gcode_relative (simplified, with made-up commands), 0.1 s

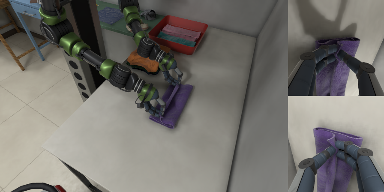R 481 -245 39, 54 -2 -84, -83 -15 -53, 0, tips 0 -8 147, 12 6 146, -12 7 147. L 488 -29 40, 54 -2 -84, 84 -3 54, 0, tips 0 11 146, 12 -5 147, -12 -7 147. Base. Camera 607 -671 659, -28 59 -76, 90 43 0

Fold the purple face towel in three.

T1 G91 G1 X0.1 Y0.4 Z0.1 A0.1 B0.5 C0.0 S12.5
T1 M100 (thumb) 0.0 -11.1 1.9
T1 M100 (index) 0.0 9.0 0.9
T1 M100 (middle) 0.0 9.6 1.4
T2 G91 G1 X0.1 Y0.4 Z-0.2 A0.0 B0.5 C0.0 S12.1
T2 M100 (thumb) 0.0 10.6 1.4
T2 M100 (index) 0.0 -10.0 0.9
T2 M100 (middle) 0.0 -10.0 1.0
